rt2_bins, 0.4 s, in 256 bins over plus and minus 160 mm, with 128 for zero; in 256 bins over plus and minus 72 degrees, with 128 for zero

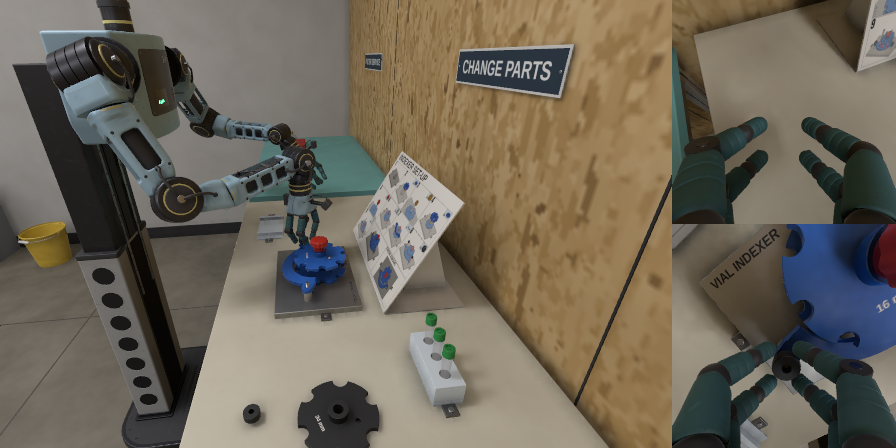R 448 -121 923, 0 -2 -100, -57 -82 1, 14, tips 18 -15 131, 19 16 131, -19 15 131, -19 -15 131. L 522 250 960, 60 -26 -76, -39 -92 0, 31, tips 19 24 131, 19 -23 131, -19 -24 131, -19 23 131. Base. Camera 436 -978 1378, 11 89 -44, 99 -13 -1

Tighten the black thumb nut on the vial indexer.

0 128 128 132 128 129 209 222 128 128 128 128 128 128 128 128 128 128 128 128 128 128 128 128 128 128 185 128 128 128 128 128 128 128 128 128 128 128 128 128 128 128
